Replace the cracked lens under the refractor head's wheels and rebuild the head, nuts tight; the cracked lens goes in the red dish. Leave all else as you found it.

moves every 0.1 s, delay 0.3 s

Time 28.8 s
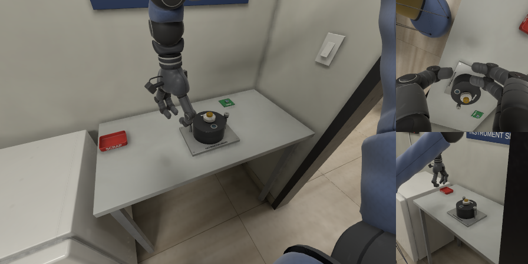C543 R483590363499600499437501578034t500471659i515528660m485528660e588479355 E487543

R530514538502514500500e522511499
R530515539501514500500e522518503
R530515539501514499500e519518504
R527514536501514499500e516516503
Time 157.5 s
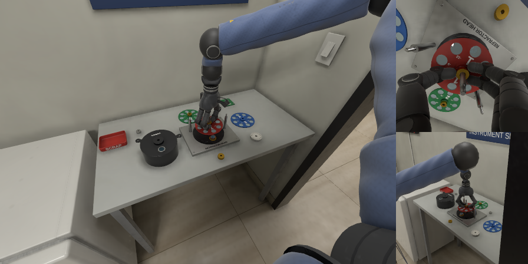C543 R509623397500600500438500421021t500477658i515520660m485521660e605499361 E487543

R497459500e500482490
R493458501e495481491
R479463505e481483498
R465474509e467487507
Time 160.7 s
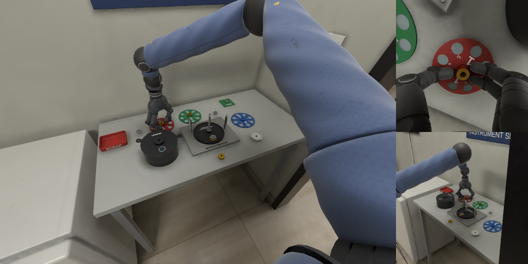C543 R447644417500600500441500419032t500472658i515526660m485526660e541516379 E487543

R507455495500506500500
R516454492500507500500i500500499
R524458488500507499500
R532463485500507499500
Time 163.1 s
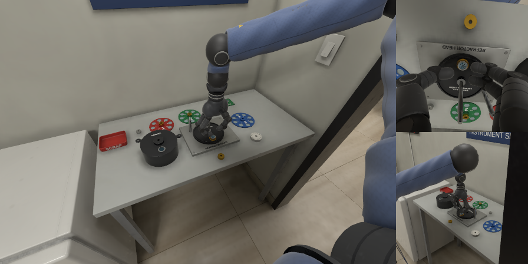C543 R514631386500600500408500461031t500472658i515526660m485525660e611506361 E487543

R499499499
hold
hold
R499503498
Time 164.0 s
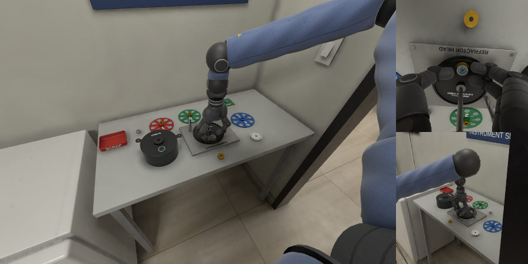C543 R514636385500600500408500461029t500473658i515525660m485525660e610509363 E487543

Rt500502500i500497500m500497500
Rt500501501i500498501m500497501
R500499499t500503501i500497501m500496501
Rt500503501i500497502m500496501
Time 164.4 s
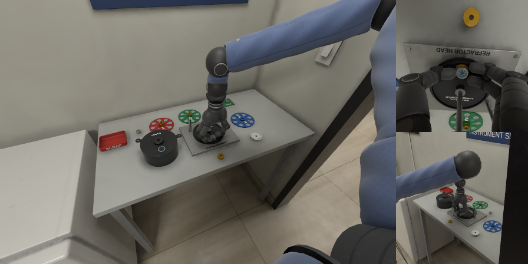C543 R513638386500600500408500461023t500477657i515523659m485522659e610510364 E487543

Rt500499500i500496501m500495500
Rt500498500i500496501m500501500
Ri500495500m500501499
Ri500496501m500502500
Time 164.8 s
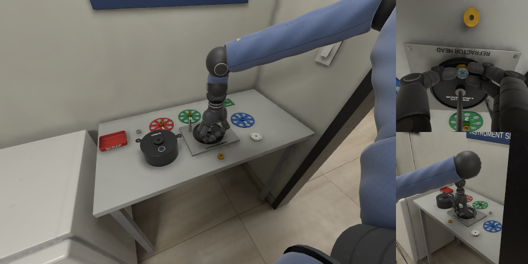C543 R514638386500600500408500461018t500478658i515518660m485518660e610510364 E487543

Ri500496500
Ri500496501
Ri500496501
Rt500502500i500501500
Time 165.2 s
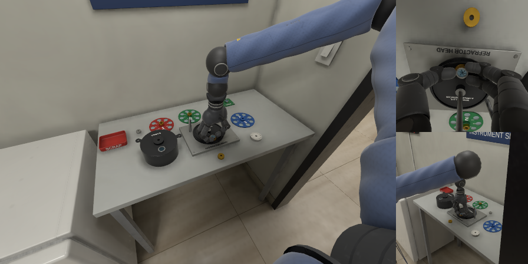C543 R514638386500600500408500461018t500476658i515514659m485519660e610510364 E487543

Rt500505499i500499499m500497499
Rt500508497i500496498m500494498
Rt500509496i500494497m500493497
hold
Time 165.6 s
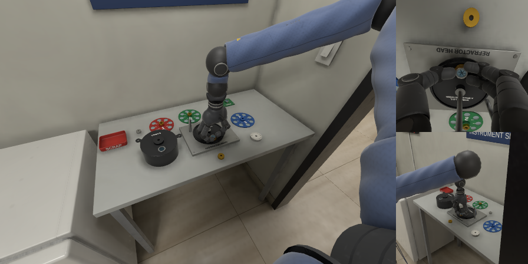C543 R514638386500600500408500461015t500478658i515513659m485519660e610510364 E487543

Rt500508497i500493497m500493497
hold
hold
R499492499
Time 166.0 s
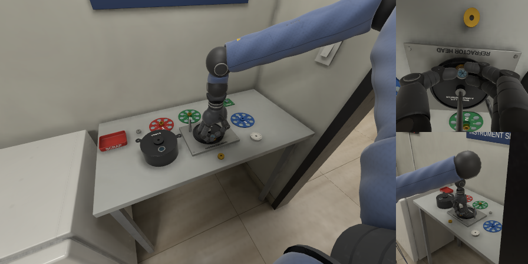C543 R514638386500600500408500461014t500479658i515513659m485518660e610510364 E487543

R499482499
R499468499e504484491
R497457499e503477488
R492449499e499474488
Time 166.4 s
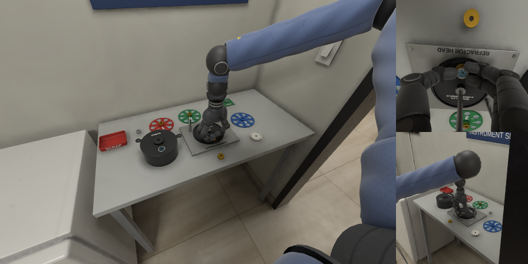C543 R514635385500600500408500461013t500480658i515512660m485519661e611509362 E487543

R486448499e493473490
R474452499
R464461499
R454473499
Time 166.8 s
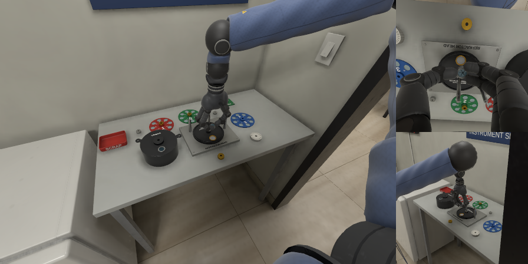C543 R511615386499600501408500461013t500480658i515512660m485519661e610497357 E487543

R448484500m500492496e454488512
R445495499e451493514
R444502498e451500515
R446508498e452505516
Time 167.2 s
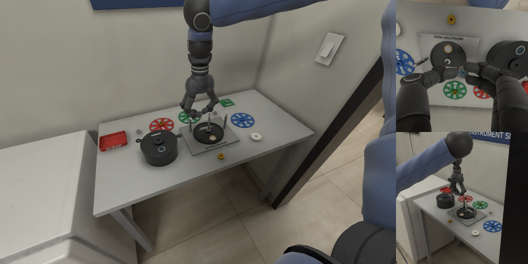C543 R489602386500600500408500461013t500480658i515512660m485519660e593489360 E487543

R447511498e452508515
R448514498e452511514
R448517498e452513512
R448518498e452515511
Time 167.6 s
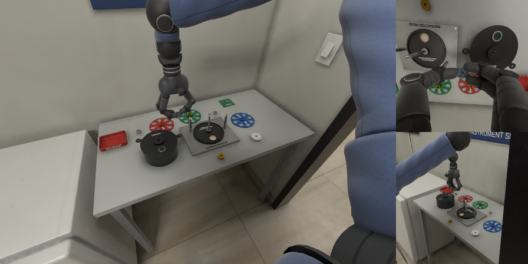C543 R469606386501600500408501461013t500480658i515512660m485519660e570489367 E487543

R449519499e451516509
R450520499e453518508
R449520498e452519506
R449520498e451519503
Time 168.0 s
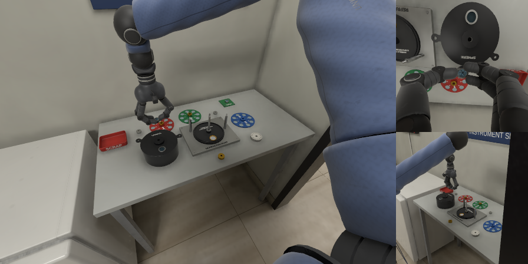C543 R443615386501600499408501461013t500480658i515512660m485519660e548494371 E487543

R449519499e451519501
R449519499e451520499
R449519499e451520496
R450519499e452522494
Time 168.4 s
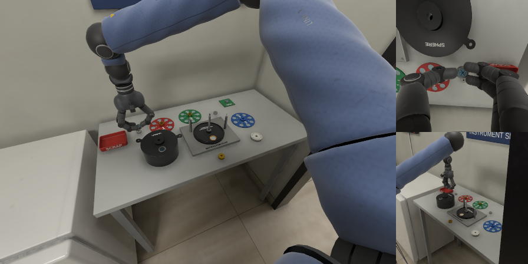C543 R424623385501600499408500461013t500480658i515512660m485519660e526501372 E487543

R452518499e454522493
R463514499501501501500m500491495e463518493
R475509499
R487504499
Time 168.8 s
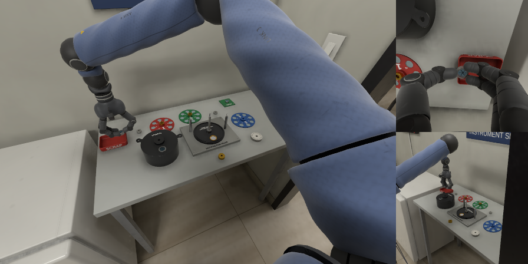C543 R402631385501600499408500461013t500480658i515512660m485519660e504510369 E487543

R495501500
R499499500
hold
hold
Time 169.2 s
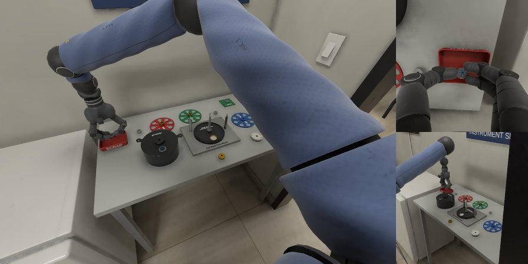C543 R395634385500600500408500462013t500480658i515512660m485519660e497513367 E487543

R497505498500499500500
R496511497500498500500
R497515497
R499514498
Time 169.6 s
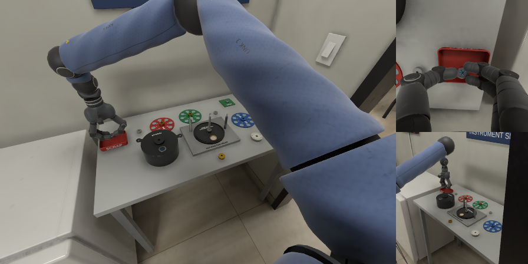C543 R394636385500600500408500461013t500480658i515512660m485519660e497513368 E487543

R500512498
R500507499t500505498i500495498m500493497
R500503499t500502499i500498499m500498499
R500501499t500499500i500501500m500501500
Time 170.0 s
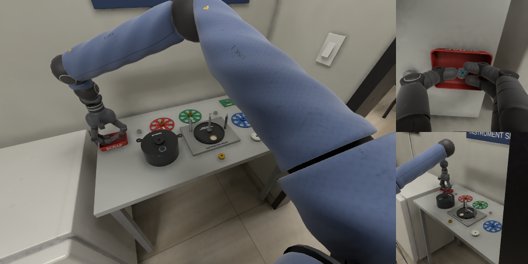C543 R394642385500600500408500460013t500480658i515512660m485519660e495518368 E487543

Rt500498500i500503500m500503500
Rt500496500i500504500m500504500
Rt500495500i500505500m500505500
Rt500495500i500508500m500506500
